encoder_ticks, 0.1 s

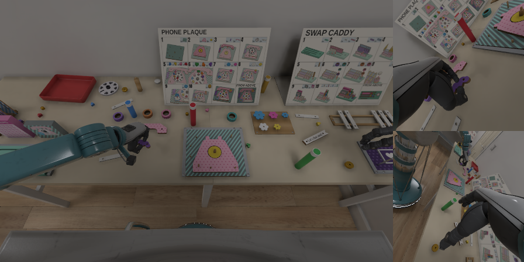R joints -3 55 36 95 94 -107 -72, 320 -490 990, 0 0 -100, 34 94 0, 96, tips 15 -12 123, 21 106 124, 4 106 125. L joints 39 53 -67 116 22 -54 50, 428 193 828, 1 0 -100, -94 34 -1, 5, tips 18 -32 106, 18 -60 108, 6 -45 63. Torso joints 346. Base. Head 0 57. Camera 125 0 1388, 54 0 -84, 0 -100 0
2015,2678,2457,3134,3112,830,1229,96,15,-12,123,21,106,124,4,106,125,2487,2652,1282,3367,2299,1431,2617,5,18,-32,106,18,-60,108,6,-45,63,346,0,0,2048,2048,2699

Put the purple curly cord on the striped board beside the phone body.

2015,2678,2457,3133,3113,830,1229,96,15,-12,123,21,106,124,4,106,125,2543,2628,1232,3337,2400,1504,2455,0,18,-38,103,19,-53,104,6,-45,62,346,0,0,2048,2048,2699
